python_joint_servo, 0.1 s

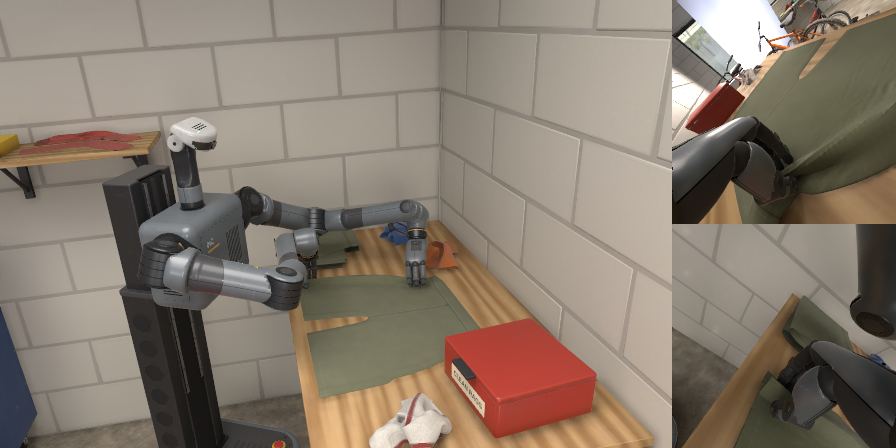R joints 78 2 -84 103 70 -51 5, 232 295 18, 1 -2 -100, -38 92 -2, 16, tips 16 29 124, 25 60 125, 6 61 125, -14 60 121. L joints 31 53 -10 77 91 -92 -73, 584 370 18, 4 -1 -100, -14 99 -1, 16, tips 17 -28 124, 25 -62 126, 6 -60 125, -14 -60 121. Torso joints 566. Base. Camera 849 -1147 844, -30 88 -37, 95 30 -6
right.servo_j([1.355, 0.038, -1.462, 1.804, 1.220, -0.882, 0.082])
right.gripper.move(0.016)
right.move_thumb(0.016, 0.029, 0.124)
right.move_index(0.025, 0.060, 0.125)
right.move_middle(0.006, 0.061, 0.125)
right.move_ring(-0.014, 0.060, 0.121)
left.servo_j([0.546, 0.921, -0.179, 1.348, 1.585, -1.597, -1.268])
left.gripper.move(0.016)
left.move_thumb(0.017, -0.028, 0.124)
left.move_index(0.025, -0.062, 0.126)
left.move_middle(0.006, -0.060, 0.125)
left.move_ring(-0.014, -0.060, 0.121)
torso.move(0.566)
base.move(0.000, 0.000, 0.000)

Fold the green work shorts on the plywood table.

right.servo_j([1.352, 0.046, -1.465, 1.806, 1.225, -0.884, 0.074])
right.gripper.move(0.006)
right.move_thumb(0.016, 0.034, 0.124)
right.move_index(0.024, 0.054, 0.125)
right.move_middle(0.006, 0.056, 0.125)
right.move_ring(-0.013, 0.054, 0.121)
left.servo_j([0.549, 0.914, -0.186, 1.346, 1.577, -1.591, -1.264])
left.gripper.move(0.005)
left.move_thumb(0.017, -0.034, 0.124)
left.move_index(0.024, -0.054, 0.125)
left.move_middle(0.006, -0.055, 0.125)
left.move_ring(-0.014, -0.055, 0.121)
